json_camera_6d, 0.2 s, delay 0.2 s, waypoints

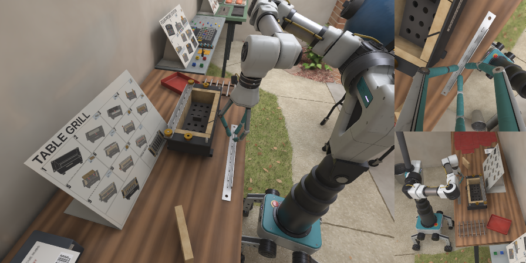R 127 10 695, -9 71 69, 97 22 -10, 21, tips 0 -11 199, 17 10 200, -18 10 199. Base. Camera 1462, 3 -71 -70
{"arm": {"position": [0.127, 0.010, 0.695], "rotation": [0.219, -0.666, 0.713, 0.971, 0.217, -0.096], "gripper": 0.021, "thumb": [0.000, -0.011, 0.199], "index": [0.017, 0.010, 0.200], "middle": [-0.018, 0.010, 0.199]}, "base": [0.000, 0.000, 0.000]}

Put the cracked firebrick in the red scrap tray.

{"arm": {"position": [0.063, -0.063, 0.700], "rotation": [0.213, -0.676, 0.705, 0.976, 0.113, -0.186], "gripper": 0.020, "thumb": [0.000, -0.011, 0.200], "index": [0.017, 0.010, 0.200], "middle": [-0.018, 0.010, 0.200]}, "base": [0.000, 0.000, 0.000]}
